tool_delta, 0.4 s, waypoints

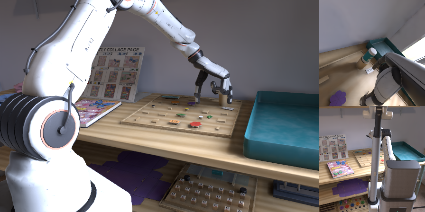R 219 300 976, -2 100 -1, 100 2 -7, 76, tips 22 0 177, 22 133 178, 9 62 106, -14 57 93, -30 55 85. Base. Camera 353, -1 31 95, 100 4 0

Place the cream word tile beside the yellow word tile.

R499530498499500466474t500518500i500479498m500500500r500500500l500500499 B500500500
